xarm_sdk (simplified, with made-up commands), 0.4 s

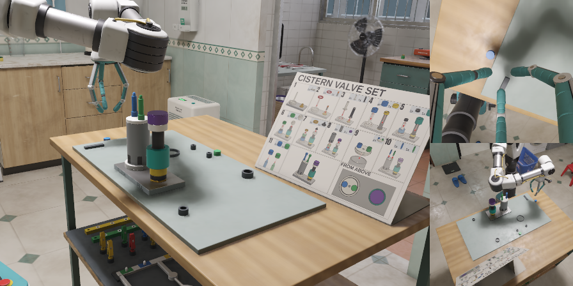R 422 -171 924, 0 -1 -100, -40 -92 1, 35, tips 0 -24 199, 21 12 199, -21 12 199. Base. Camera -410 -1216 1240, 76 57 -31, 61 -80 3
arm.set_servo_cartesian([421.7, -171.4, 923.6, 179.4, 0.0, -23.4])
arm.set_gripper_position(172)
arm.move_thumb(0.0, -23.8, 199.2)
arm.move_index(20.9, 12.1, 199.3)
arm.move_middle(-21.3, 11.8, 199.2)
base.move(0.0, 0.0, 0.0)

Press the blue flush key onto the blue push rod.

arm.set_servo_cartesian([436.0, -137.0, 856.6, 180.1, -0.2, -16.9])
arm.set_gripper_position(171)
arm.move_thumb(0.0, -24.0, 199.2)
arm.move_index(20.8, 12.0, 199.3)
arm.move_middle(-20.9, 11.8, 199.0)
base.move(0.0, 0.1, 0.0)
